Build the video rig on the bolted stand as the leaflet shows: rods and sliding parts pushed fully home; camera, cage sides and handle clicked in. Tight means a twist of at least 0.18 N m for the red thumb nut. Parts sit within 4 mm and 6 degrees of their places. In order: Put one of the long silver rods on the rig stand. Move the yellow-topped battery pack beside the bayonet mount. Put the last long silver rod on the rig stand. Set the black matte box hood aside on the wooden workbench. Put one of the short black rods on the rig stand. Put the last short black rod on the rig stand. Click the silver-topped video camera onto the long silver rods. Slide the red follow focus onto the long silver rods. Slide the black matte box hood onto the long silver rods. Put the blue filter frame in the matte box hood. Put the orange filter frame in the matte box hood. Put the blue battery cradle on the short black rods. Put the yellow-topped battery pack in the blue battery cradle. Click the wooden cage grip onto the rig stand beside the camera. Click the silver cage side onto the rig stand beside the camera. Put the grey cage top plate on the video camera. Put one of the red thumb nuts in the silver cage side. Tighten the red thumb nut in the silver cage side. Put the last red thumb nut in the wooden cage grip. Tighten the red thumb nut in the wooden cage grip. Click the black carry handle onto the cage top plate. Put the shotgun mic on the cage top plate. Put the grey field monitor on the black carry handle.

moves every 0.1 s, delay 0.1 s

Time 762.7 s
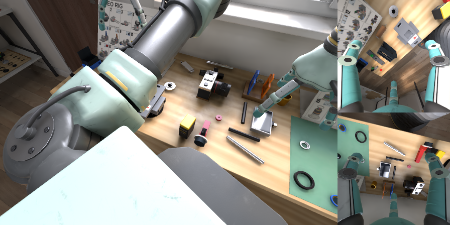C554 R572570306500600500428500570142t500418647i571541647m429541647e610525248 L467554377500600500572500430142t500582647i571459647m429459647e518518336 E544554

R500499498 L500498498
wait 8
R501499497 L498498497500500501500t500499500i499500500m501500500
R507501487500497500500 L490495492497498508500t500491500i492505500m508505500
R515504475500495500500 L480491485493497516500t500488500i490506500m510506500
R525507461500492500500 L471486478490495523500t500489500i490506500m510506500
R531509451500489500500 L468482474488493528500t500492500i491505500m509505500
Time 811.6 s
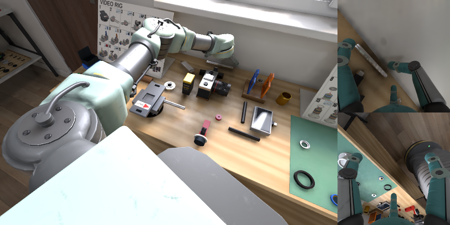C554 R628588217499600500400499507142t500418647i571541647m429541647e620540148 L570610429535554576522416550113t500494637i581453640m418453639e488556356 E544554

L499511505i505497498m496498498
L501517507i503498498
L500517507
L500512504
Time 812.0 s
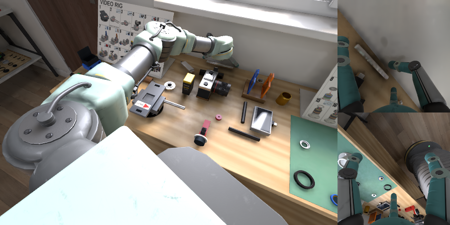C554 R628588217499600500400499507142t500418647i571541647m429541647e620540148 L570614431535554576522416550122t500495637i588449636m413450637e490559355 E544554

hold
hold
hold
hold
L500505503500499500500
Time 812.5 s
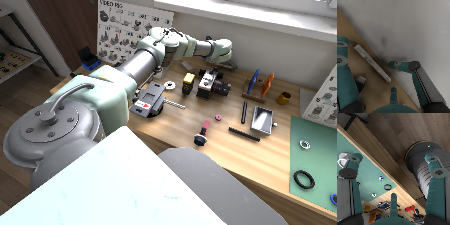C554 R628588217499600500400499507142t500418647i571541647m429541647e620540148 L570617432535554576522416550122t500495637i587450636m413450636e492561354 E544554

L502511506
L504516508
L504516507
L502510504
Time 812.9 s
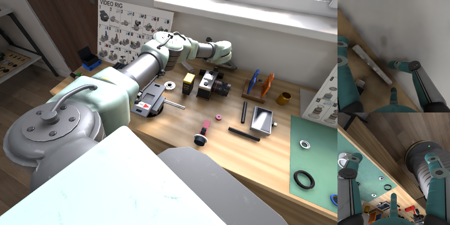C554 R628588217499600500400499507142t500418647i571541647m429541647e620540148 L571620434534555577522416550122t500495637i587450636m413450636e495564352 E544554

L499505501
hold
Li500499500
Lm500498499
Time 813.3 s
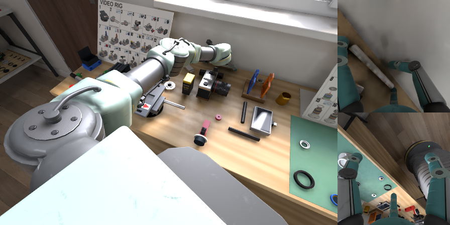C554 R628588217499600500400499507142t500418647i571541647m429541647e620540148 L572623435534554577522416550122t500495637i588450636m412450636e499567350 E544554

Li500498500
Li500497500m500497499
hold
Li500496499
L498500499i496502502m505503504
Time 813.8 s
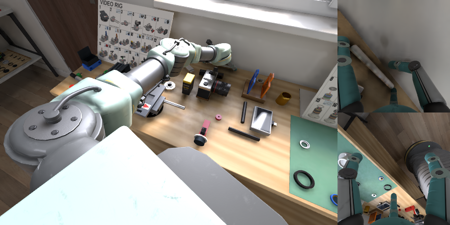C554 R628588217499600500400499507142t500418647i571541647m429541647e620540148 L572623436534554577522416550123t500495637i588450637m412449636e499567350 E544554

Li494504504m513508508
Lm512507508
Li498501501m505502503
Li497498501m501497500
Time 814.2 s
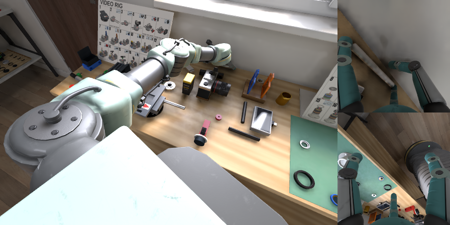C554 R628588217499600500400499507142t500418647i571541647m429541647e620540148 L572623435534555577522416550114t500495637i585453639m419455641e499567350 E544554

Lm500496499
Li497499501m500496499
hold
hold
hold
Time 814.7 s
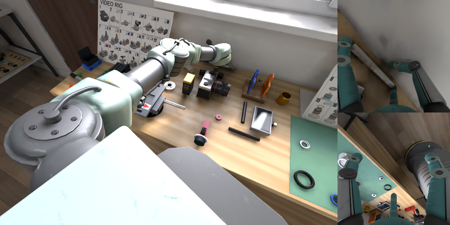C554 R628588217499600500400499507142t500418647i571541647m429541647e620540148 L572623436534554577522416550116t500495637i585452638m418453640e499567350 E544554

Li490504506m506503504
Lm507503504
hold
Li493501504
Li493500503
hold
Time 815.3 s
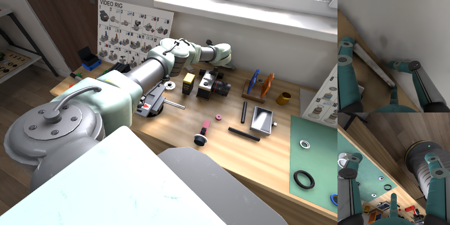C554 R628588217499600500400499507142t500418647i571541647m429541647e620540148 L572623435534555577522416550113t500495637i583454640m418455641e499567350 E544554

hold
hold
hold
L498488499
L498477499
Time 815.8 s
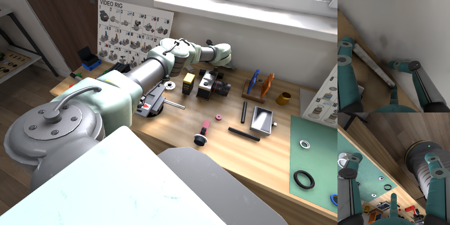C554 R628588217499600500400499507142t500418647i571541647m429541647e620540148 L572623435534555577522416550113t500495637i583454640m418455641e499567350 E544554

L498467500
L498467499
L498476498
hold
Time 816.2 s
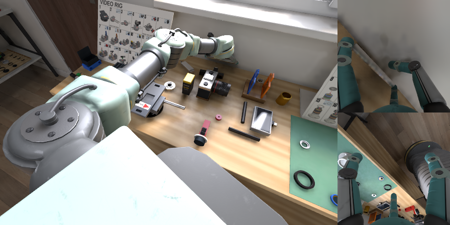C554 R628588217499600500400499507142t500418647i571541647m429541647e620540148 L572614435534554577522416550113t500495637i583453640m418455641e496561352 E544554

hold
hold
hold
L499494487499500501500
L499490473497500501500
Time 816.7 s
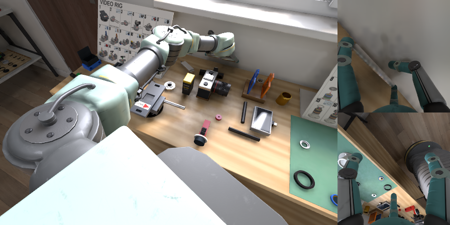C554 R628588217499600500400499507142t500418647i571541647m429541647e620540148 L572612435534554577522416550113t500495637i583453640m418455641e495560353 E544554

L499484457496500502500e484475508
L499481447495500503500
L499479441494500503500
L499479438493500503500
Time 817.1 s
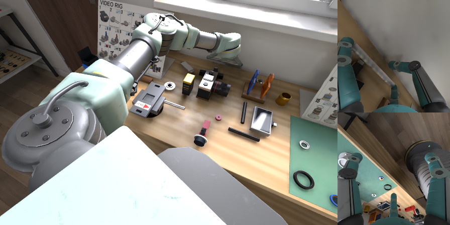C554 R628589217499600500400499507142t500418647i571541647m429541647e620540148 L572608420532559574524419554113t500495637i583453640m418455641e489553355 E544554

L499479438493500503500
L500478438493501504500
L500479439493501504500
L500479439494500504500
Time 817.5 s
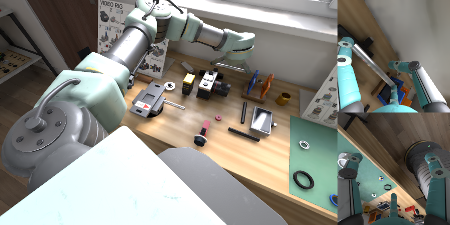C554 R628589217499600500400499507142t500418647i571541647m429541647e620540148 L572601399531566569527425560113t500495637i583453640m418455641e486543357 E544554

L499481438494500503500e512474494
L500485437493500503500
L500494437493501503500
L500504437493500504500
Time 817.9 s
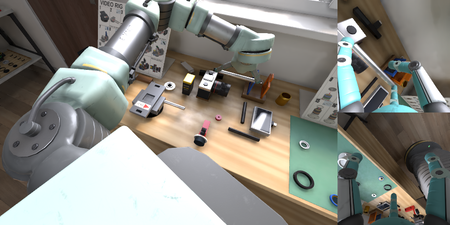C554 R628589217499600500400499507142t500418647i571541647m429541647e620540148 L572596377528572564530430565113t500495637i583453640m418455641e489534355 E544554

L500513439493500504500
L500518440493500504500
L499521441493501503500
L499522440494501503500e531504486
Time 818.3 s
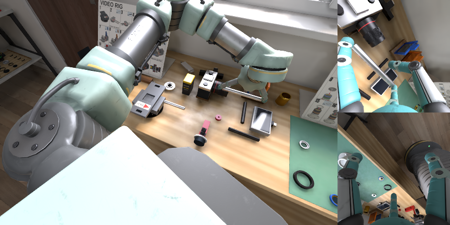C554 R628589217499600500400499507142t500418647i571541647m429541647e620540148 L573600355525578558533437570113t500495637i583453640m418455641e497532352 E544554

L499522441494500503500e535501482
L499522441494500503500e535503481
L499522441493500503500
L499523441493501503500
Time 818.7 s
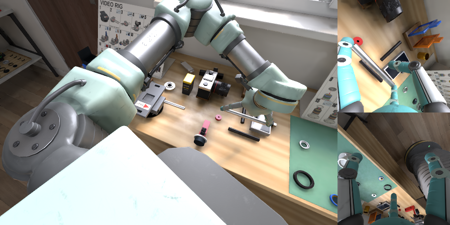C554 R628589217499600500400499507142t500418647i571541647m429541647e620540148 L573609334523582552536443574113t500495637i583453640m418455641e508533347 E544554

L499523444494501503500
L499522449494501503500
L499523464
L499523480497500501500
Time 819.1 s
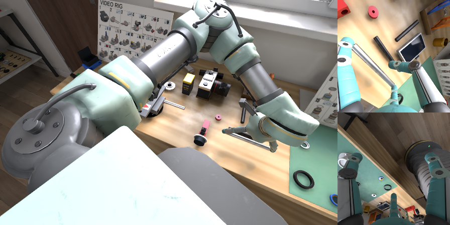C554 R628589218499600500400499507142t500418647i571541647m429541647e620540149 L573617315520587546539450578113t500495637i583453640m418455641e519539340 E544554

L499517493
L499508498
hold
hold
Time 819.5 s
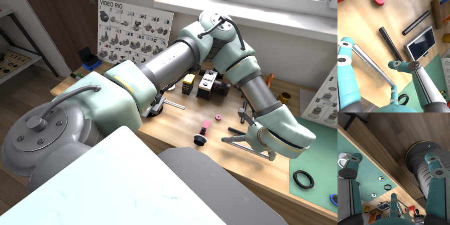C554 R628589218499600500400499507142t500418647i571541647m429541647e620540149 L573623312519588544539452579113t500495637i583453640m418455641e523544337 E544554

hold
L499503500
L499507500e504501496
L498511500e505502496
L498510500e504499496
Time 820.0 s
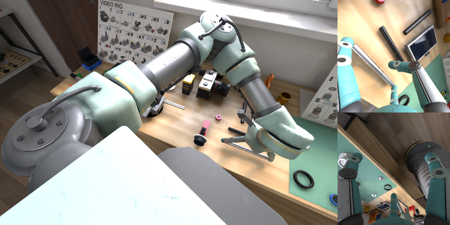C554 R628589218499600500400499507142t500418647i571541647m429541647e620540149 L573625312519588544539452579113t500495637i583453640m418455641e523545337 E544554

L498507500
hold
L499500500
hold
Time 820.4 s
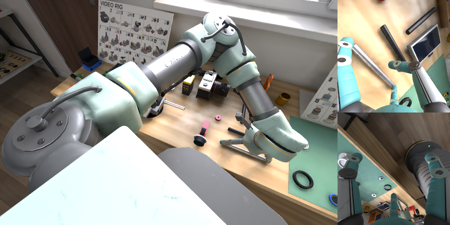C554 R628590218499600500400499507142t500418647i571541647m429541647e620540149 L573628312519588544539452579113t500495637i583453640m418455641e524545336 E544554

hold
hold
hold
L499499501
hold
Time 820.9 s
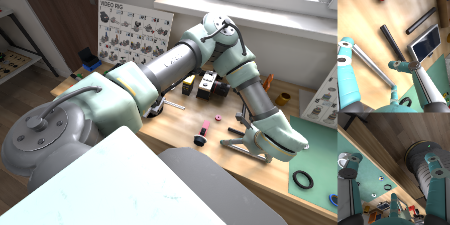C554 R628589218499600500400499507142t500418647i571541647m429541647e620540149 L573628312519588544539452579113t500495637i583453640m418455641e524545337 E544554

hold
hold
Lt500512508i503498497m495497496
Li506497496m491495493
